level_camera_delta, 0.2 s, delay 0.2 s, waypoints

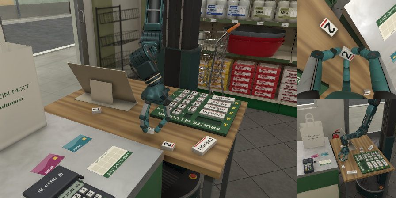R 7 448 732, -17 95 -25, -98 -14 13, 32, tips 0 -26 153, 21 12 152, -20 12 153. Base. Camera 500, 0 42 91, 100 0 0

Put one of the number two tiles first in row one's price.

R511490508486464518485t500500500i496498499m504497498 B500500500
